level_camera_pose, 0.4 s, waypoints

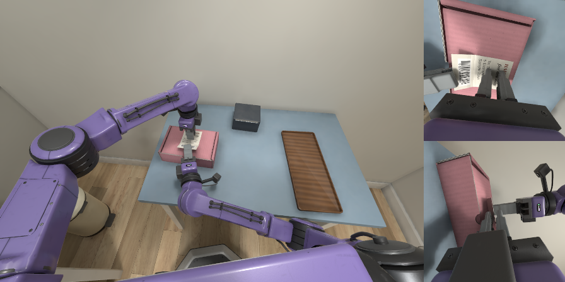R -91 548 373, -17 10 98, -2 -100 10, 12. L -85 557 454, 0 100 0, 17 0 99, 16. Base. Head -8 53. Camera 634, 0 80 60, 100 0 0
R477637343483510598498400510012 L479639363500600500517500599016 B500500500 E500500

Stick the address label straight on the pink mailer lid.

R491630335483510598498400510012 L479641364500600500517500599017
